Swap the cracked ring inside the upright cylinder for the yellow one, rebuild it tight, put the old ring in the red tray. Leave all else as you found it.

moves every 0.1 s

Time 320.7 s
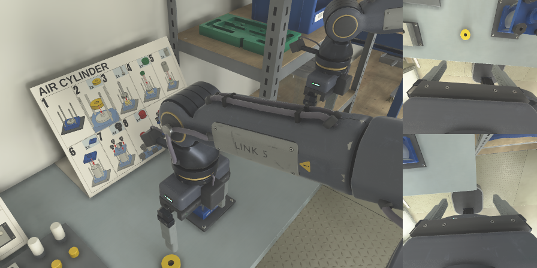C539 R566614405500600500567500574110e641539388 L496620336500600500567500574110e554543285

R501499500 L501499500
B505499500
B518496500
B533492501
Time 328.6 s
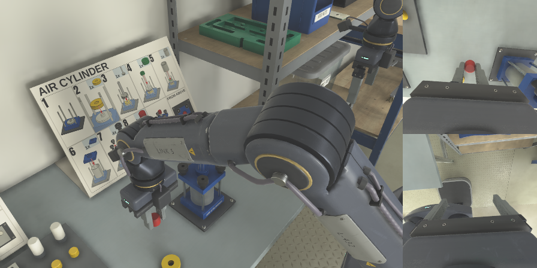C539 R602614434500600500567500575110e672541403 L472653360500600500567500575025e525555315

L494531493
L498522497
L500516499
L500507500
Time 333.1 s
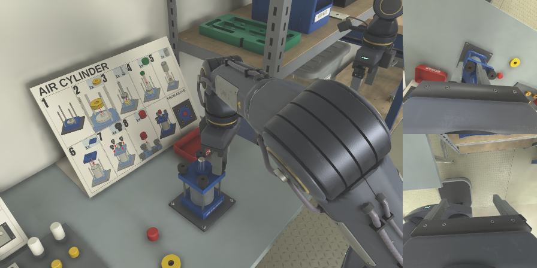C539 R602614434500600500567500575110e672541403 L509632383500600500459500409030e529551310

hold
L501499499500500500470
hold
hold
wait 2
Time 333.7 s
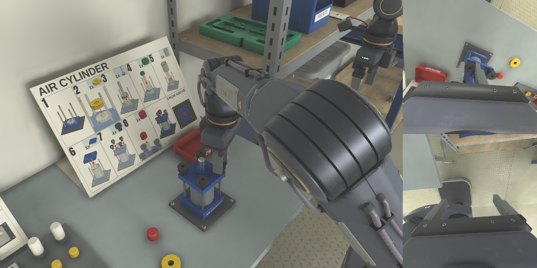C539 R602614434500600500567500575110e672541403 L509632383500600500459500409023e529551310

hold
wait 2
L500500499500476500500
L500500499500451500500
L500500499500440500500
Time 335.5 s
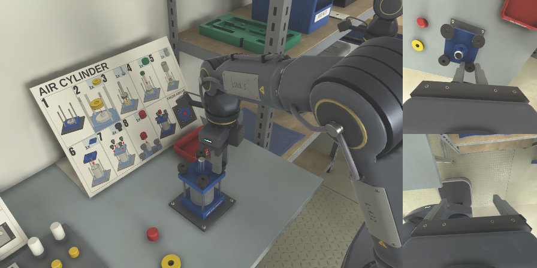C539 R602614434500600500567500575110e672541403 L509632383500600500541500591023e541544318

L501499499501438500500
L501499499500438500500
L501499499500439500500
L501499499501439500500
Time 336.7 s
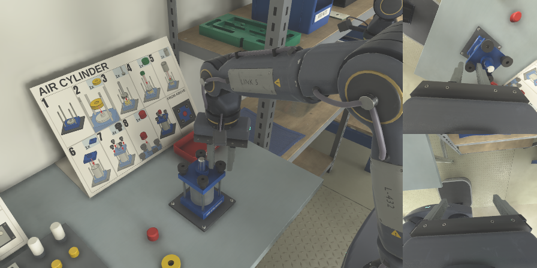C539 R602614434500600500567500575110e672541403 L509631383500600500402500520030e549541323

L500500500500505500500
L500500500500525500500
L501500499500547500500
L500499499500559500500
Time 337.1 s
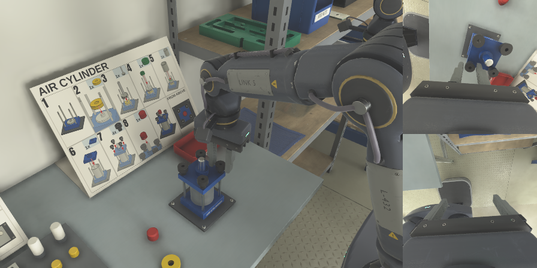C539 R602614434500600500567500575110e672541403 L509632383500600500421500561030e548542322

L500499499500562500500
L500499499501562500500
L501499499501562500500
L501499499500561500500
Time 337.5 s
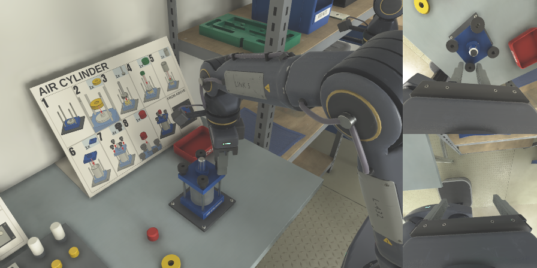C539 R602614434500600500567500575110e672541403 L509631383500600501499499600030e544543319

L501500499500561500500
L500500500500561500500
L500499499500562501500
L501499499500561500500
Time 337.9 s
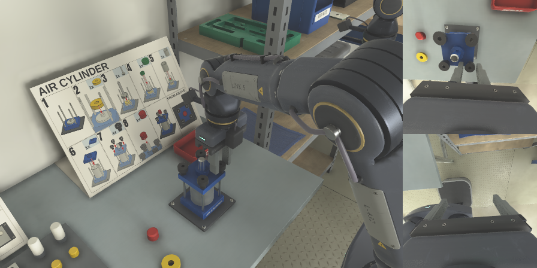C539 R602614434500600500567500575110e672541403 L509631383500600500578500563030e541544317

L501500499500562500500
L500500500500561500500
L501499499500561500500e489505493
L501499499500562500500
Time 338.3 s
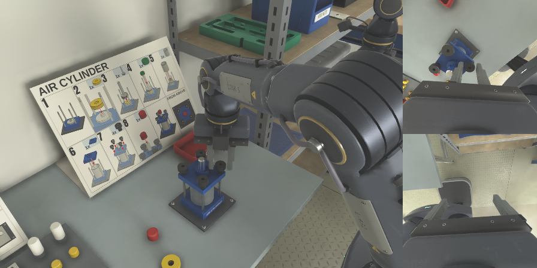C539 R602614434500600500567500575110e672541403 L509631383500600500598500479030e537546315

L501500499500562500500
L501500500501562500500
L500499499501562500500
L500499499500561501500
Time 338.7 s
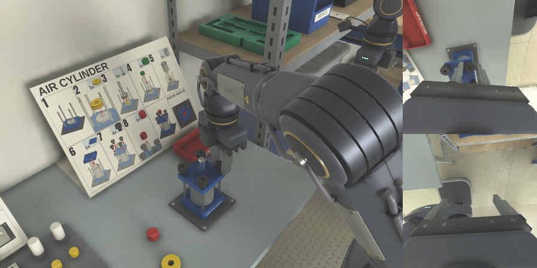C539 R602614434500600500567500575110e672541403 L509631383501600500545500411030e533548312

L500500499500562501500
L501500499500562500500
L501499499500557500470
L501499500500537500500
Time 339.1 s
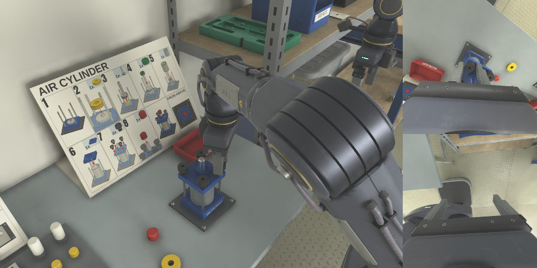C539 R602614434500600500567500575110e672541403 L509631383500600500463500407030e529551311

L501500500500513500500
hold
hold
hold
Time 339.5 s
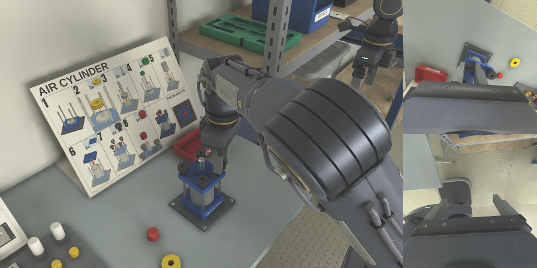C539 R602614434500600500567500575110e672541403 L509632383500600500458500409024e529551311

L501499499501496500500
L501499499501475500500
L501499499500453500500
L501499499500441500500
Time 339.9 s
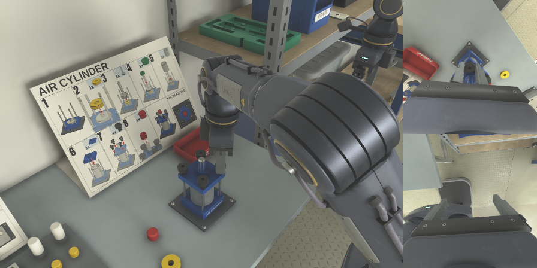C539 R602614434500600500567500575110e672541403 L509632383500600500503500400024e531550311

L501499499500439500500
L501499499500439500500
L501499499500439500500
L501499499500439500500
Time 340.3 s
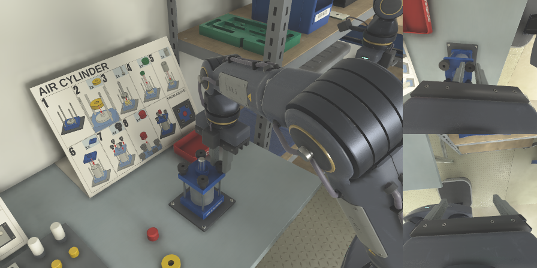C539 R602614434500600500567500575110e672541403 L509631383500600500580500440024e534547313

L501499499500439500500
L501499499500439500500
L501499499500439500500
L501499499500438500500
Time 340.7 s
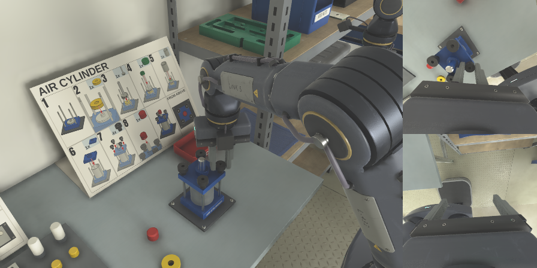C539 R602614434500600500567500575110e672541403 L509631383500600500597500524024e538546316

L501499499500438500500
L501499499500438500500
L501499499500438500500
L501499499500438500500
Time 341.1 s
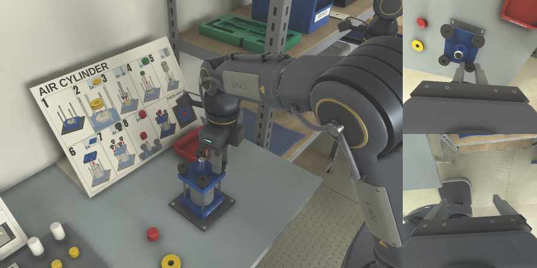C539 R602614434500600500567500575110e672541403 L509631383500600500540500592024e541544318

L501499499500438500500
L501499499500439500500
L501499499500439500500
L501499499500438500500e506498504
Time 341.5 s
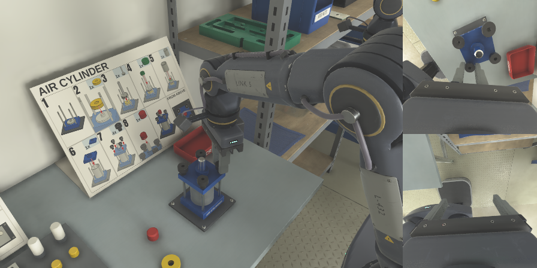C539 R602614434500600500567500575110e672541403 L509631383500600500454500589024e545543320

L501499499500439500500
L501499499500438500500
L501499499500442500515
L501499499500463500506
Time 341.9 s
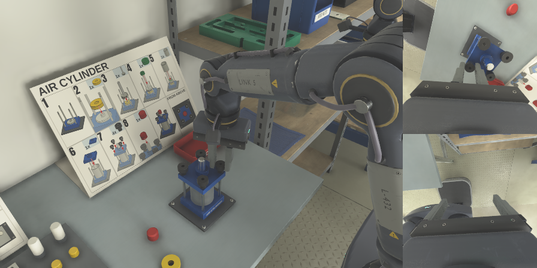C539 R602614434500600500567500575110e672541403 L509631383500600500403500525024e548542323

L501499499500486500500
hold
hold
hold
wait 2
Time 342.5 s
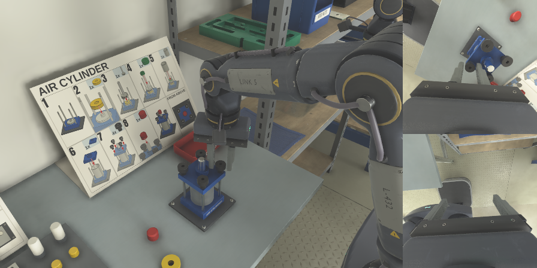C539 R602614434500600500567500575110e672541403 L509631383500600500402500521030e549542323

L500499500500525500500
L500499500500549500500
L500500499501561500500
L501500499501562500500
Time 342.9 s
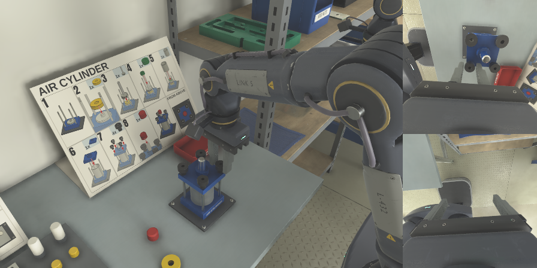C539 R602614434500600500567500575110e672541403 L509631383500600500437500578030e546542321

L501499499500561500500
L501499499500561500500
L500499499500561500500
L500500499500562500500
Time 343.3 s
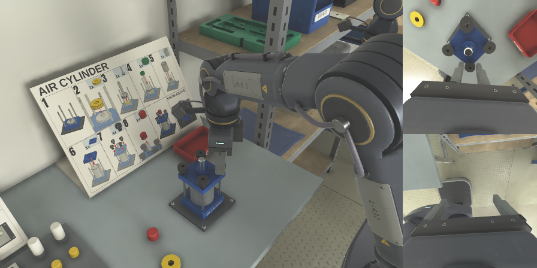C539 R602614434500600500567500575110e672541403 L509631383500600500521500598030e543543318

L501499499500561500500
L501499499500562500500
L501499499500562500500
L500500500500560500500
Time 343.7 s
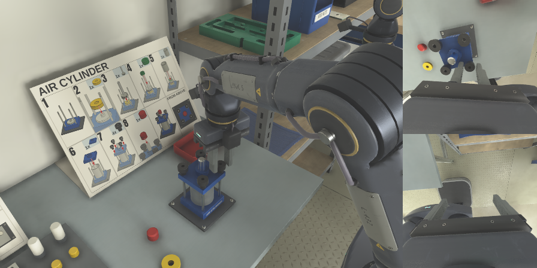C539 R602614434500600500567500575110e672541403 L509631383500600500590500544030e539545316

L500500500501561500500
L501500499501562500500
L501499498500561501500
L501499499500562501500
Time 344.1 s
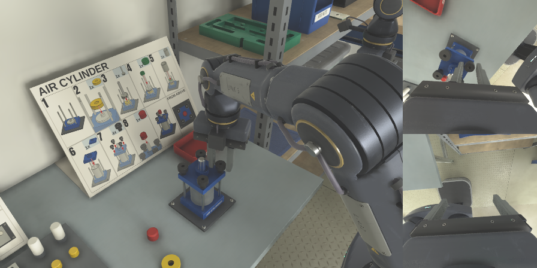C539 R602614434500600500567500575110e672541403 L509631383500600500590500457030e536546314

L500500500500560500500
L500500500500561500500
L501499499500561500500
L501499499500561500500
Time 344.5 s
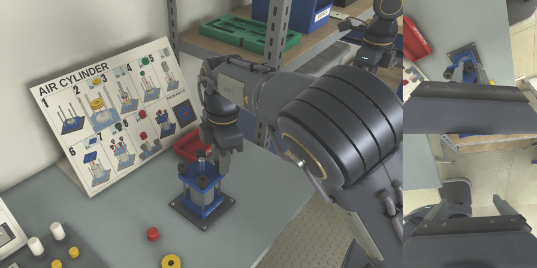C539 R602614434500600500567500575110e672541403 L509631383500600500524500403030e533549312

L501500499500562500500
L500500499501558500470
L501499499501536500500
L501499499500514500500
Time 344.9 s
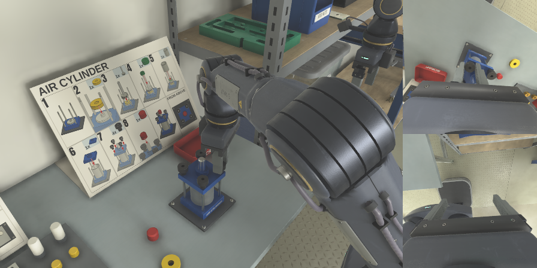C539 R602614434500600500567500575110e672541403 L509631383500600501459501409024e529551310

hold
L501499499500496500500
L501499499500475500500
L501499499499453500500
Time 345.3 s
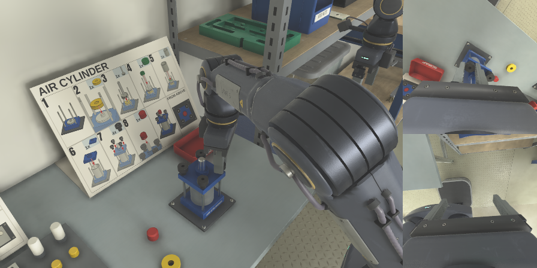C539 R602614434500600500567500575110e672541403 L509631383500600501481501402024e530550311

L501499499499441500500
L501499499500438500500
L501499499499439500500
L501499499499439500500
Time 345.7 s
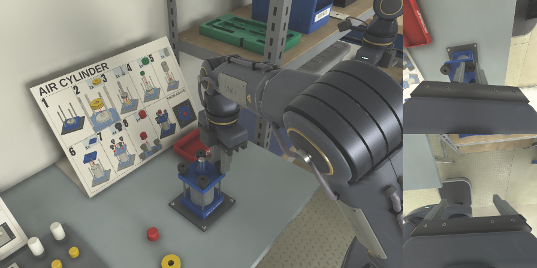C539 R602614434500600500567500575110e672541403 L509631383500600500565500424024e534548313

L501499499500439500500e505497504
L501499499500439500500
L501499499500439499500
L501499499500439499500
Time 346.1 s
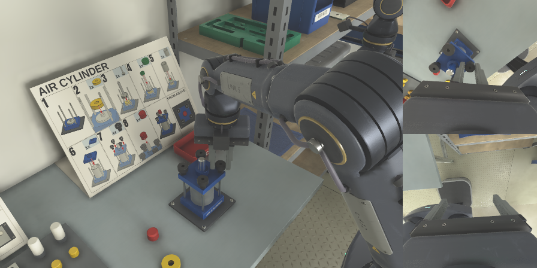C539 R602614434500600500567500575110e672541403 L509631383500600500600500502024e537546315

L501499499500439500500
L501499499500438500500
L501499499500439499500
L501499499500438499500
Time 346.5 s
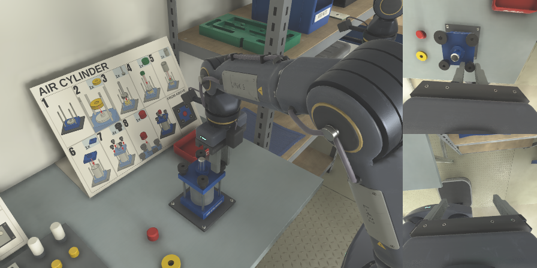C539 R602614434500600500567500575110e672541403 L509631383500600500560500580024e540544317

L501499499500439500500
L501499499500438500500
L501499499500439500500
L501499499500438500500
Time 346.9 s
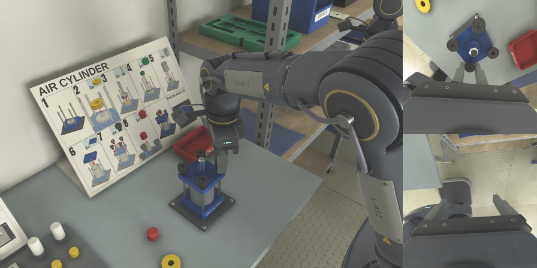C539 R602614434500600500567500575110e672541403 L509631383500600500475500597024e544543319

L501499499500439500500
L501499499500438500500
L501499499500438500500
L501499499500442500514
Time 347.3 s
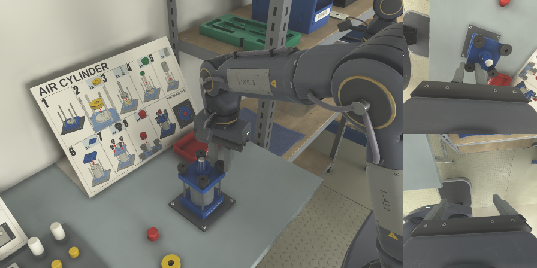C539 R602614434500600500567500575110e672541403 L509631383500600500409500541024e548542322

L501499499500464500506
hold
L501499499500498500500
L500499499500504500500
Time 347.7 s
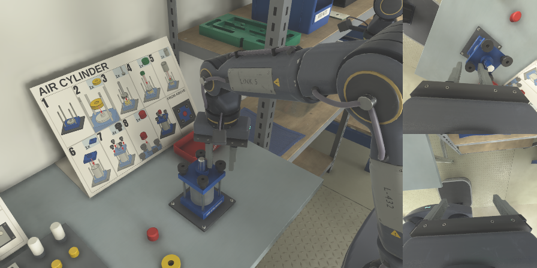C539 R602614434500600500567500575110e672541403 L509631383500600500402500520031e549541323

L500499499500525500500
L500499499501548500500
L500500499501560500500
L501500500500561500500
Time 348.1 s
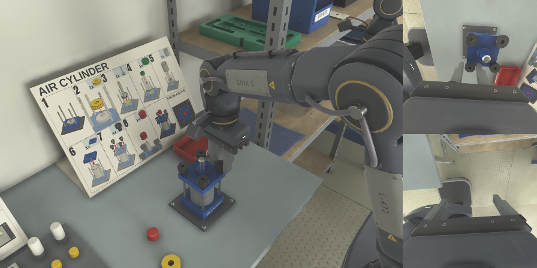C539 R602614434500600500567500575110e672541403 L509631383500600500437500578030e547542321

L501499499500562501500
L500499499500560501500
L500499499500562500500
L500500500500562500500
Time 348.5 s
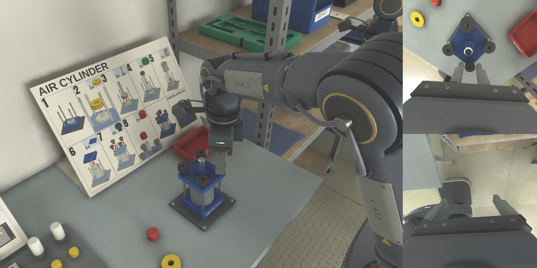C539 R602614434500600500567500575110e672541403 L509631383500600500521500598030e543543319

L501500499500562500500
L501499499500562500500
L501499499500561500500
L500500499500561500500
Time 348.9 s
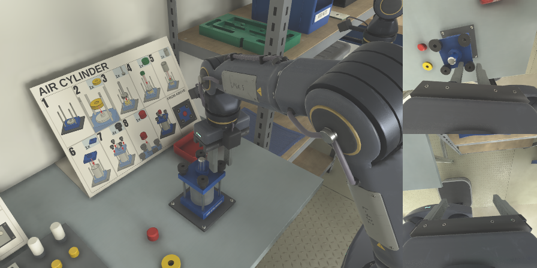C539 R602614434500600500567500575110e672541403 L509631383500600500590500544030e540545316

L500500499500562500500
L501499500500561500500
L501499499500562501500
L501499499500561501500
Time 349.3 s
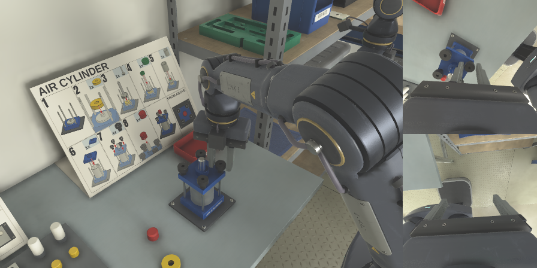C539 R602614434500600500567500575110e672541403 L509631383500600500591500458030e536546314

L500500499500562500500e489507494
L501500500500562500500
L500500499500561500500
L501499499500562500500
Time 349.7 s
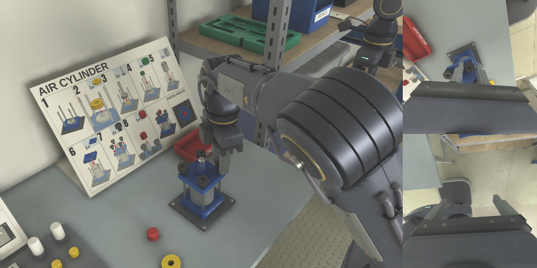C539 R602614434500600500567500575110e672541403 L509631383500600500523500403030e532549312

L501499499500561500500
L501499500500557500470
L501500499500536500500
L500500499501514500500
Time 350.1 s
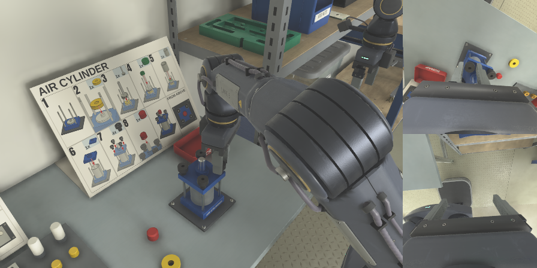C539 R602614434500600500567500575110e672541403 L509631383500600500459500409030e529551311

hold
L501499500500500500500
hold
hold
hold
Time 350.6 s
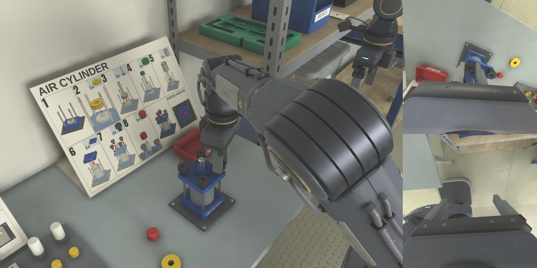C539 R602614434500600500567500575110e672541403 L509631383500600500458500409023e529551310

L501499499500475500500
L501499499500450500500
L501499499500440500500
L501499499500438500500
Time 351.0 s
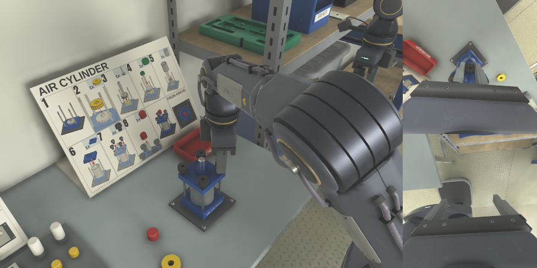C539 R602614434500600500567500575110e672541403 L509631383500600500514500401023e532549311

L501499499500439500500
L501499499500438500500
L501499499500439499500
L501499499500439499500
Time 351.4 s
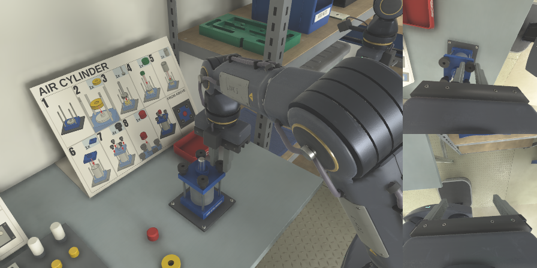C539 R602614434500600500567500575110e672541403 L509631383500600500586500450023e535547314

L501499499500439500500
L501499499500439500500
L501499499500439499500
L501499499500438499500
